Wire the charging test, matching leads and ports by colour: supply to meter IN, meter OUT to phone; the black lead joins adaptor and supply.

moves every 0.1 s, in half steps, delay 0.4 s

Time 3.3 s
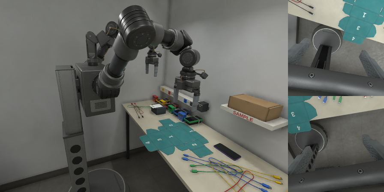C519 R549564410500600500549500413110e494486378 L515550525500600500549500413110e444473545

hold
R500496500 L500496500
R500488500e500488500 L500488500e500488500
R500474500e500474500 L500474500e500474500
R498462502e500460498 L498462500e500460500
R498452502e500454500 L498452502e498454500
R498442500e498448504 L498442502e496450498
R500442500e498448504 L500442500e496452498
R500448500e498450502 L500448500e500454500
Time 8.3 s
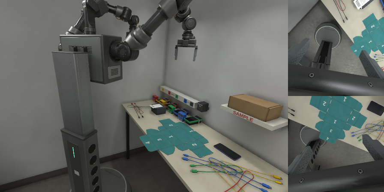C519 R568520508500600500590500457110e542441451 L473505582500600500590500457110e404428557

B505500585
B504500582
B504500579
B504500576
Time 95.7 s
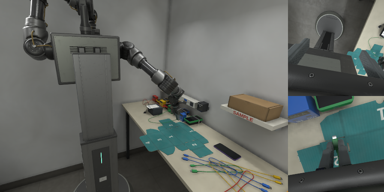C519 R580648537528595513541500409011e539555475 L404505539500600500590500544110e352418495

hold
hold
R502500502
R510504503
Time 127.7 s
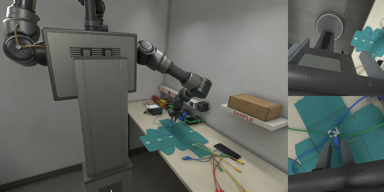C519 R566650529495595531599500517021e582553454 L433505479500600500590500544110e381418435

R498514498
R500504502500500500500
hold
R500500500
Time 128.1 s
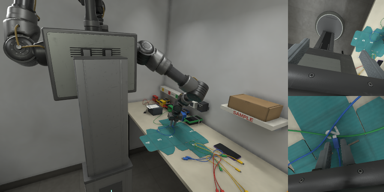C519 R565658529495595531599500517021e579559455 L433505479500600500590500544110e381418435

R500500500500500500479
hold
hold
hold
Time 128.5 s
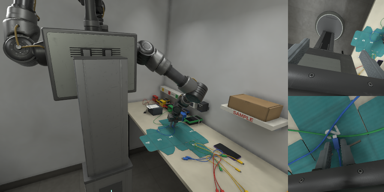C519 R565660529495595531599500517021e578560455 L433505479500600500590500544110e381418435

hold
hold
hold
R500494498
R502488498
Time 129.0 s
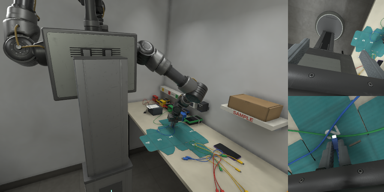C519 R565660529495595531599500517011e578560455 L433505479500600500590500544110e381418435

R505486494
R507488491
R508498487
R507508489
R505512494
R500510498500500500510
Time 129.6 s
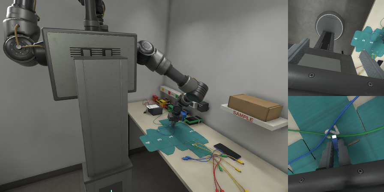C519 R566658528495595531599500517011e579559455 L433505479500600500590500544110e381418435

R498506500500500500505
hold
hold
hold
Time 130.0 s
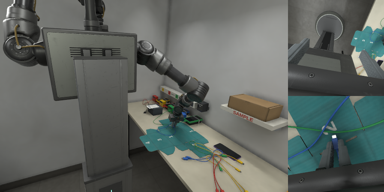C519 R567659526495595531599500517011e579559453 L433505479500600500590500544110e381418435

hold
R500500500
hold
R500502500
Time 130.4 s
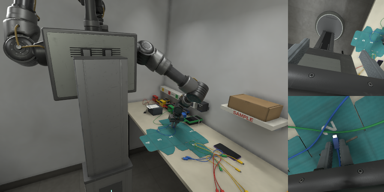C519 R567660526495595531599500517016e579559453 L433505479500600500590500544110e381418435

R500502500
R500502500
R500502500500500500484
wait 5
R500486500
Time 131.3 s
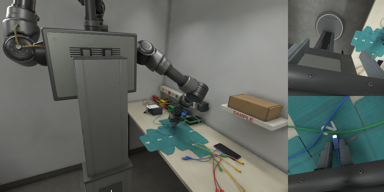C519 R567660527495595531599500517016e579559453 L433505479500600500590500544110e381418435

R498468504500504500500
R493448523500518500500
R485444545500536500500
R476456572500556500500e488522551
R468474591500574500500
R464486603500584500500
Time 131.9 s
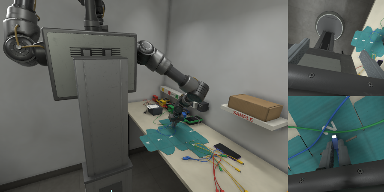C519 R567658527495595531599500516011e580558453 L433505479500600500590500544110e381418435

R462490602498586500500
R460490602498588500500
R462488602500588500500
R473490598500580500500
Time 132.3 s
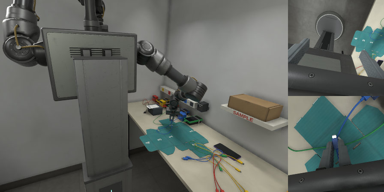C519 R563649539505595531598500482011e578562461 L433505479500600500590500544110e381418434

R490496589500568500500
R526506577500546500500
R558516561502526500500
R570516542502510498500
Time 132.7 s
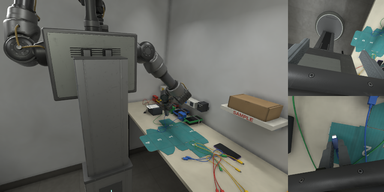C519 R555647559521595522572500430011e561575484 L434505479500600500590500544110e381418434

R555512526
R531506513
R513500506
hold
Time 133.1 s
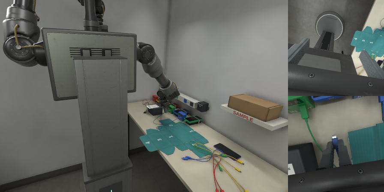C519 R558649574527595512543499410011e551575501 L433505479500600500590500544110e381418434

hold
hold
R508504499
R518508500
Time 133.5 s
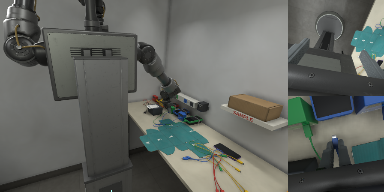C519 R566650578528595513542500409011e552571505 L434505479500600500590500544110e381418434

R530510501
R538510504
R537508508
R531504509502500500500
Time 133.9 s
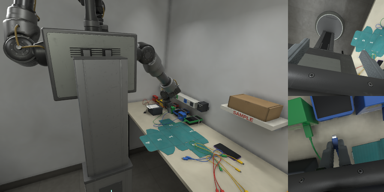C519 R566650578528595513543500409011e552571504 L433505479500600500590500544110e381418434

R525502509502500498500
R523500509
R525502509502502496500
R525502513
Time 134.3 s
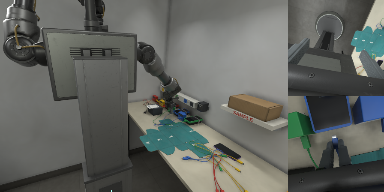C519 R573653579528595513542500409011e553569506 L433505479500600500590500544110e381418434

R523502513
hold
hold
hold
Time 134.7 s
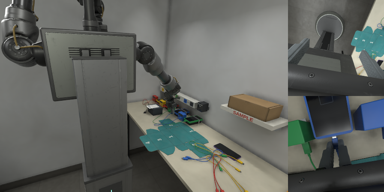C519 R575653580527595513543500410011e553568508 L432505478500600500590500544110e381418434

hold
R513502508
R511502505
R508502503500500498500
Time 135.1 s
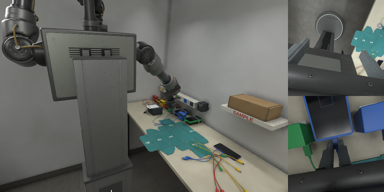C519 R576653580528595513542500409011e553567509 L433505479500600500590500544110e381418434

R502502500500500500500
R500500500
R498502498500500500500
R496502498
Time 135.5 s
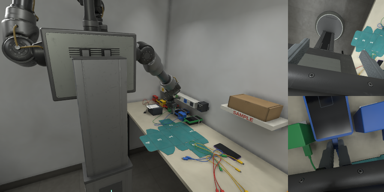C519 R576653580528595513542500409011e553568508 L433505479500600500590500544110e381418434

hold
hold
R496500500500500502510
R496500500500500502509
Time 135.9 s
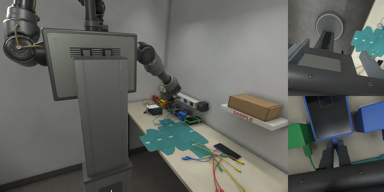C519 R576653580528595513542500409011e553568508 L433505479500600500590500544110e381418435

hold
R498500498
R496492496
R489478493
R475464485500492500500
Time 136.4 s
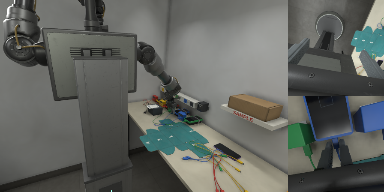C519 R576653580527595513542501409021e553568508 L433505479500600500590500544110e381418434

R457458471500480500500e527504459
R453464455500458500500e541502440
R458478443500434500500
R469494436498416500500
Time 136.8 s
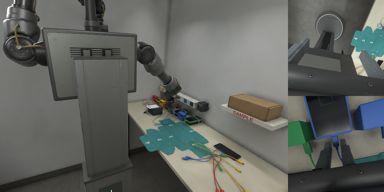C519 R575651580527595513542501409020e554568507 L433505479500600500590500544110e381418434

R471502434498406500500
R473504435500404500500
R471504434500404502500
R471504432500402502500
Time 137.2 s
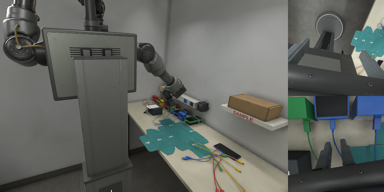C519 R567644572523595520564501423020e562569496 L433505479500600500590500544110e381418435

R471502432500402500500
R472504430500404500500
R472502430500404500500
R474502429500404500500
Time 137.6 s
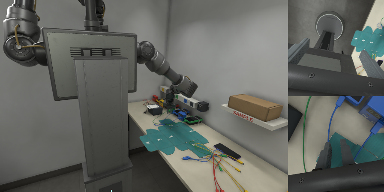C519 R562645559508595530597500475020e574561481 L434505479500600500590500544110e381418435

R474504427500404500500
R474504427500404500500
R476504427500404500500
R476502425500402500500
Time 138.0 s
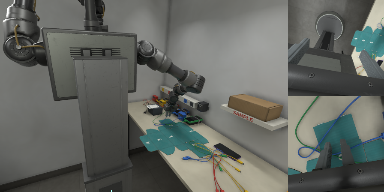C519 R556645546488595528592500540020e582551474 L433505479500600500590500544110e381418435

R478502425500404502500
R478502423498404500500
R480502423498404500500
R480502423500404500500
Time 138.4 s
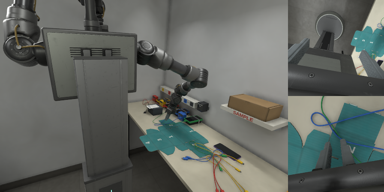C519 R551646531474595515548499588020e586542474 L433505479500600500590500544110e381418434

R484502426500404500500
R484502426500404500500
R484502426500404500500
R486502428500406500500
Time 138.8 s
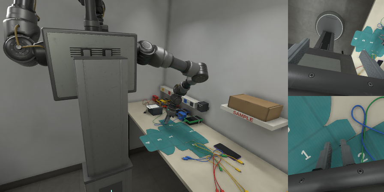C519 R547647516470595495485500599020e587535481 L433505479500600500590500544110e381418434

R488502430500408500500
R489502440498420500500
R491502457498442500500
R495500475500464500500
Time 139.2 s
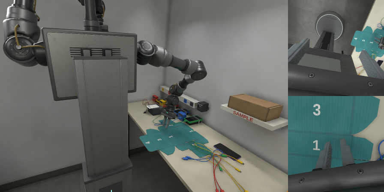C519 R544647501478595478428499569020e586533487 L433505479500600500590500544110e381418434

hold
hold
hold
hold
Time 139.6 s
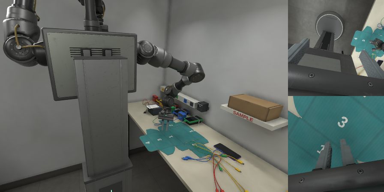C519 R542648490493595470403500523020e584538489 L433505479500600500590500544110e381418434

B496500500
B488500500
B478500499
B469500499
B461500498
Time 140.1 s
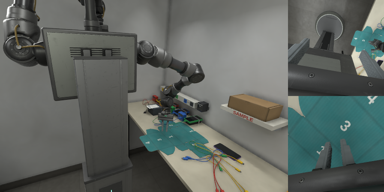C519 R542648488495595470401499516020e584538488 L433505479500600500590500544110e381418434

B454500498
B447500498
B441500498
B436500498
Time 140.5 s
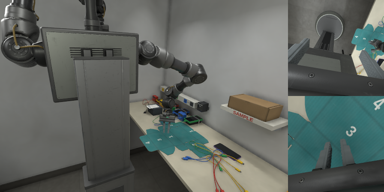C519 R545648482495595470401500516020e588538481 L436505473500600499590500544110e384418427

B433500498
B430500498
B429500498
B428500497
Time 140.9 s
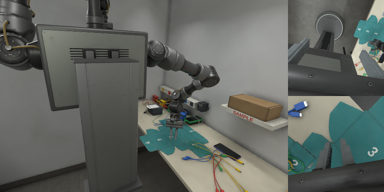C519 R555648461495595470401500516020e597538461 L447505453500600500590500543110e394418408

B428500497
B432500498
B434500498
B439500498
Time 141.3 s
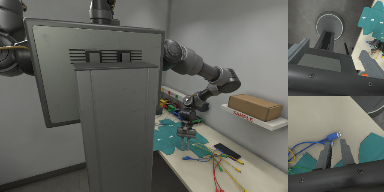C519 R567648437494595470401499517020e610538434 L458505429500600500590500543110e407418382

B445500498
B451500499
B457500499
B465500499
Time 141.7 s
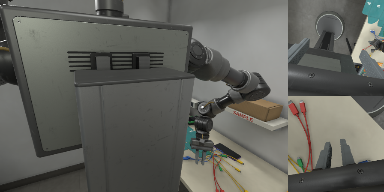C519 R581648406494595470402499517020e623538406 L473505399500600500591500542110e419418355

B474500499
B483500499
hold
hold
